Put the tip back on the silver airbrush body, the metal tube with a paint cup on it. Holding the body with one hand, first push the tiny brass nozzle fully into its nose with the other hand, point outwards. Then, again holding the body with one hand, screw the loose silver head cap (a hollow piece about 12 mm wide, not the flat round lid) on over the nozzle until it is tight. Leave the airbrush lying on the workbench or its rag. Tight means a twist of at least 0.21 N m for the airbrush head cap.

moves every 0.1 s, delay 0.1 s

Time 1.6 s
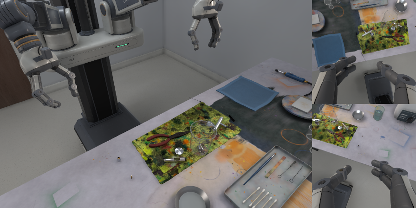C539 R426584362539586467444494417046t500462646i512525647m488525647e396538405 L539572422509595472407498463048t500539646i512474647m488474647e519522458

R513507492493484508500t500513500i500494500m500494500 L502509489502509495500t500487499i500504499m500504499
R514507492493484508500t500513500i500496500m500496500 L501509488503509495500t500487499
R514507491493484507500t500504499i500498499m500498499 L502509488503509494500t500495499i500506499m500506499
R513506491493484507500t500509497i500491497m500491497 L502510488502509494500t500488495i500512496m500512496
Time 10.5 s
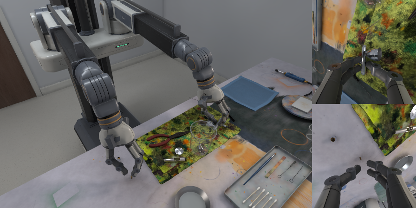C539 R472623328522593470596474492013t500484645i512514647m488514647e447567369 L549631383534591476426541553007t500512645i512488647m488488647e517573420

Lt500499500i500503499m500501500
Lt500495498i500506498m500504498
Li500507498m500505498
hold
Lt500495498i500507498m500505498
hold
Lt500493497i500508497m500506497
hold
Lt500492496i500509496m500507497
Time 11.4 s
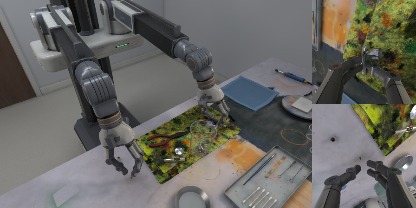C539 R472623328522593469596474492013t500484645i512514647m488514647e447567369 L549631383534591476426541553004t500510645i512489647m488490646e517573420

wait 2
L500497501
L499494502
L498490503t500494498i500508498m500505499
L498490503t500501501i500502500m500500501
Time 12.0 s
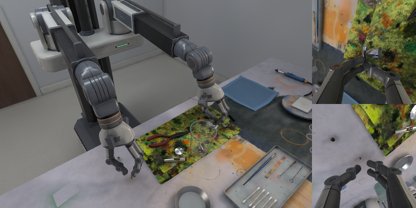C539 R472623328522593469596474492013t500484645i512514647m488514647e447567369 L549630383534591476426541553000t500506642i512493645m488493645e517573420

L499491502t500501501
Lt500499500i500502499m500501499
Lt500500502i500501501m500502501
hold
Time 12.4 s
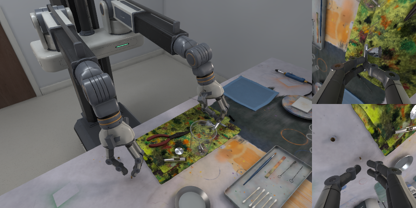C539 R472623328522593469596474492013t500484645i512514647m488514647e447567369 L549627383534591476426541553000t500505643i512495645m488494645e516570421

Lt500497498i500495501m500494501
Lt500492495i500496500m500496500
Lt500492495
Li500496500m500496500
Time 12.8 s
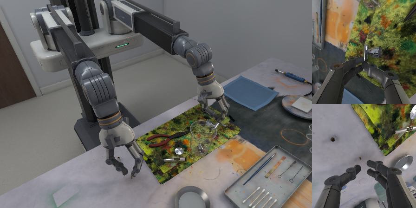C539 R472623328522593469596474492013t500484645i512514647m488514647e447567369 L549627383534591476426541553000t500501641i512491646m488491646e516570421

Lt500497498i500496499
Lm500496499
Li500496499m500496499
Li500495500m500496499
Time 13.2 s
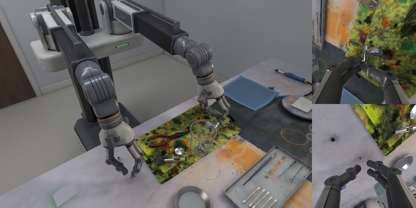C539 R472623328522593469596474492013t500484645i512514647m488514647e447567369 L549628383534591476426541553000t500498639i512488645m488488646e516570421

Li500494501m500495501
Li500494501m500494501
Li500494501m500494501
Li500494501m500494501
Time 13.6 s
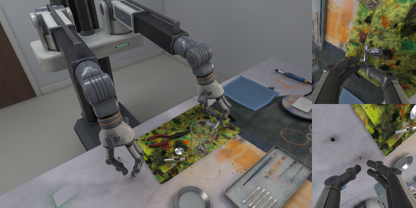C539 R472623328522593469596474492013t500484645i512514647m488514647e447567369 L549628383534591476426541553000t500498639i512481646m488481646e516570421

Li500494501m500494501
Lt500498499i500494500m500494500
Li500494500m500495500
Li500494500m500495500
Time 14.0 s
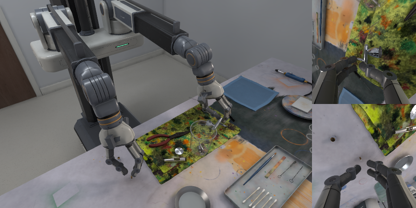C539 R472623328522593469596474492013t500484645i512514647m488514647e447567369 L549628383534591476426541553005t500497639i512475647m488475647e516570421

Li500494500m500494500
Li500494500m500494500
Li500494500m500494500
Lm500495500
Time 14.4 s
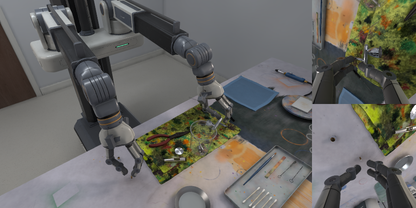C539 R472623328522593469596474492013t500484645i512514647m488514647e447567369 L549628383534591476426541553010t500496638i512469647m488469647e516570421

Li500497500
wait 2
L495503504502500503500
L491507507504500506500
L493510506504500506500
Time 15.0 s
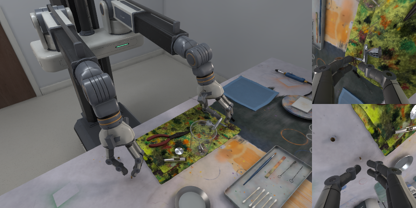C539 R472623328522593469596474492013t500484645i512514647m488514647e447567369 L549628384534591476426541553014t500496638i512464647m488465647e516570421

L496510503
L498509501
L499507501
L500504501
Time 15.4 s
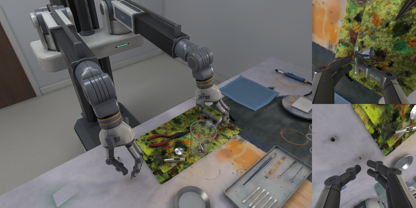C539 R472623328522593470596474492013t500484645i512514647m488514647e447567369 L546633385527594480423534555014t500496638i512464647m488464647e517573420

hold
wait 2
Li500504501m500504501
Li500503501
Li500504501m500504501
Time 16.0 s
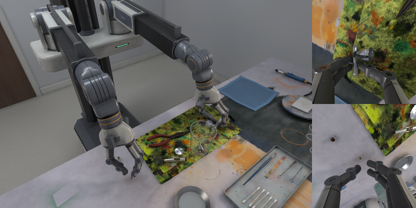C539 R472623328522593469596474492013t500484645i512514647m488514647e447567369 L546634385528594480423534555013t500496638i512466647m488466647e517574420

Li500505500m500505500
Li500505500m500505500
Li500505500m500505500
Li500504501
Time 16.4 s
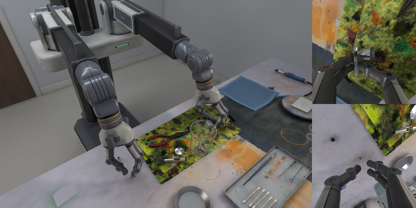C539 R472623328522593469596474492013t500484645i512514647m488514647e447567369 L546634385528594480423534555008t500496638i512470647m488470648e517574420

Lt500501501
Lt500502502i500504501
Lt500503502i500505500
Lt500503503
Lt500503502
L499499501
L499496502
L498492503
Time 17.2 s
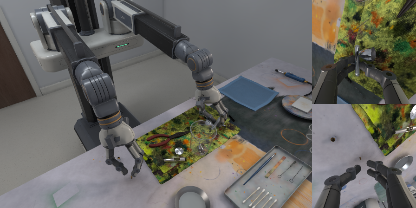C539 R472623328522593469596474492013t500484645i512514647m488514647e447567369 L546634385528594480423534555008t500497640i512473649m488472648e517574420

L498489503
L498488503t500495497i500503500
L499492502t500496497
hold
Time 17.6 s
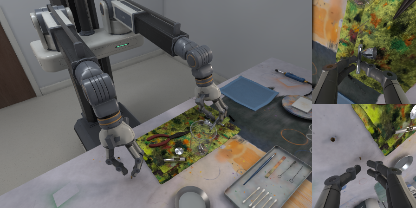C539 R472623328522593469596474492013t500484645i512514647m488514647e447567369 L545631386528594480423534555007t500499640i512476649m488473648e517571421

hold
Li500497499m500496499
hold
Lm500496499
